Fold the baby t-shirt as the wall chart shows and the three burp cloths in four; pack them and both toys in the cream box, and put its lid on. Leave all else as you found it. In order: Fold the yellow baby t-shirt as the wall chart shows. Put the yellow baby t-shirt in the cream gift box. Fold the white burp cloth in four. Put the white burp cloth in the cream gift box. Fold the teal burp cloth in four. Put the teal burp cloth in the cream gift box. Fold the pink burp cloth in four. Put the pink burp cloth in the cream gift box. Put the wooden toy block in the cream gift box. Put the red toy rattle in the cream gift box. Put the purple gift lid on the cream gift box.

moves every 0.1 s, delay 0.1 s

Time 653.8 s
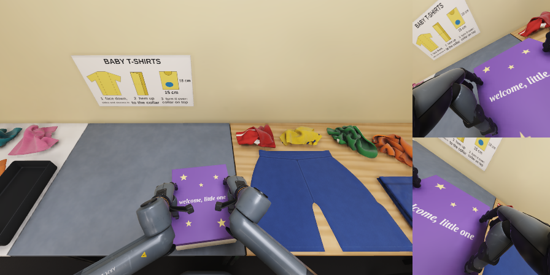C549 R520665322489599501498499600063t517490622i528597626m506544575r487541567e584620228 L468666317511599504524501403062t518509622i528403626m506457575r487460567e401612231 E500549

R503480499501500501500t500497500i500503500 L497479500500501500500t499504500i500496500
R506479500502500501500i501512498 L494479500502501499500i501488498
R511481501502500502500t499497500i501512497 L490481501503502498500t500503500i501488497
R516483502503500502500t500498500i501508498 L486482503504502498500i501492498e483485495
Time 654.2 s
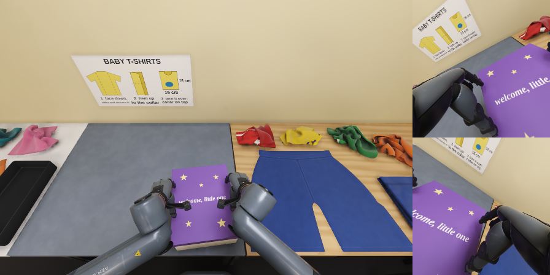C549 R522657322488599502498497600067t517489622i528600626m506544575r487541567e586618227 L466657317512599505523502403067t517512622i528400626m506457575r487460567e398609229 E500549

R521485502503500502500 L482484504504502498500
R524485502504500503500i500504499 L478485505504502498500
R527486502504500503500 L475487504504503499500
R529487502504500503500 L474487504505503499500
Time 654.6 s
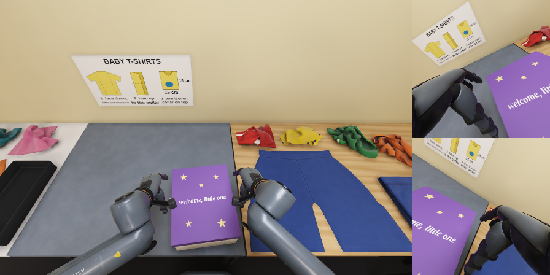C549 R530651323484599507499493600070t517487622i529604624m506544575r487541567e592615223 L459650318514599509520506402070t517513622i529395624m506457575r487460567e391603227 E500549

R529488502503499503500e521481488 L474488503505502498500
R529488502503499502500e521480488 L473489502504502498500
R528489501504500502500e517482487 L474489501504503498500
R526490500504500502500 L476489500504503498500
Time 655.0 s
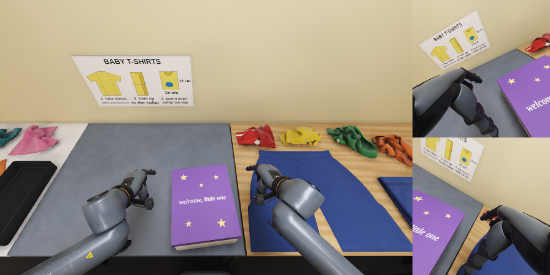C549 R543645324480597512498488599071t517487622i529605624m506544575r487541567e600607218 L448645320517597515516513402071t517513622i529395624m506457575r487460567e384592221 E500549

R525489499503500502500 L476490500504503499500
R525489498503500501500 L475490499504504499500e490468489
R525490498503500501500 L474491499503504499500e491468488
R526491498503500501500 L474491499503504499500e495473485
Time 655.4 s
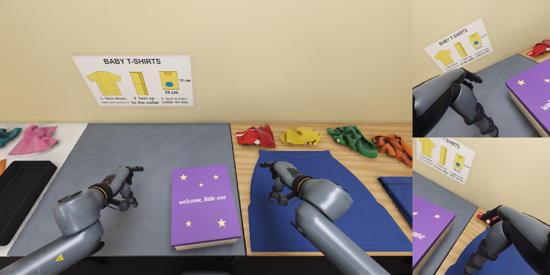C549 R554640324478596517498483598071t517487622i529605624m506544575r487541567e606599212 L437640320521596520511518402071t517513622i529395624m506457575r487460567e378579215 E500549

R526491498504500501500 L473492500504504500500e498478485
R526491497504500501500 L473492499504504500500
R524492496503500502500 L475493499503503499500
R521494496502500501500 L477494499503503499500
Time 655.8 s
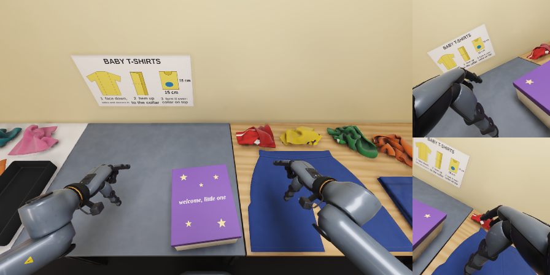C549 R565636323476595522499477597071t517487622i529605624m506544575r487541567e610590206 L426636320523595523505523403071t517513622i529395624m506457575r487460567e377568209 E500549

R517496498502500500500 L482496500
R512497499 L487498500501501500500
R507499499501500501500 L493499500
hold
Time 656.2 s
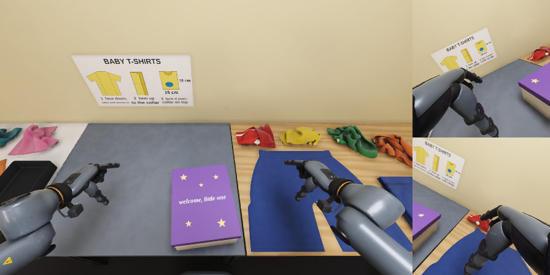C549 R572634322475594524499475597071t517487622i529605624m506544575r487541567e613584203 L418634320525594525502526403071t517513622i529395624m506457575r487460567e377563206 E500549

R500501500500500500500
R500500500
R500500500
hold
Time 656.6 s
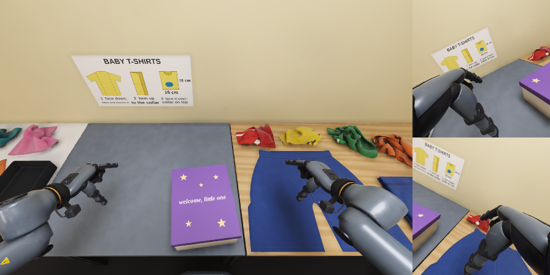C549 R573634322474593525499474597071t517487622i529605624m506544575r487541567e613583202 L418634320525594525502526403071t517513622i529395624m506457575r487460567e377563206 E500549

hold
hold
hold
hold
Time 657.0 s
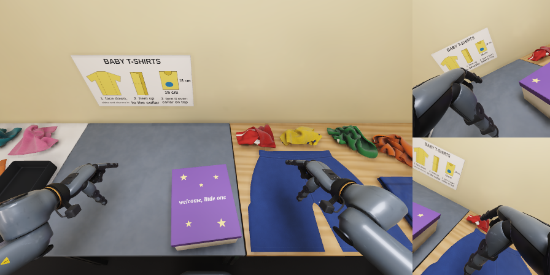C549 R573634322474593525499474597071t517487622i529605624m506544575r487541567e613583202 L418634320525594525502526403071t517513622i529395624m506457575r487460567e377563206 E500549

hold
hold
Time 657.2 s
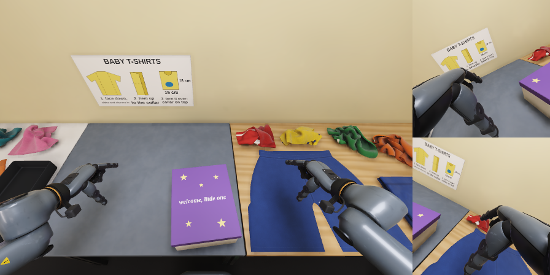C549 R573634322474593525499474597071t517487622i529605624m506544575r487541567e613583202 L418634320525594525502526403071t517513622i529395624m506457575r487460567e377563206 E500549

hold
hold
hold
hold
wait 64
done
